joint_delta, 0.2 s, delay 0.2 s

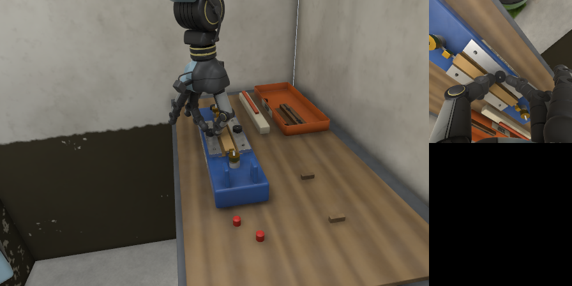R joints -1 31 2 113 -2 36 -92, 650 34 105, 1 0 -100, -11 99 0, 19, tips 0 -22 175, 30 110 169, 0 20 177, -30 108 169. Torso joints 498. Camera 198 -487 455, 57 65 -50, 72 -69 -7

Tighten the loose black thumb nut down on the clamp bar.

R423504406502580499765485t500505498i500504497m500495499r500505497
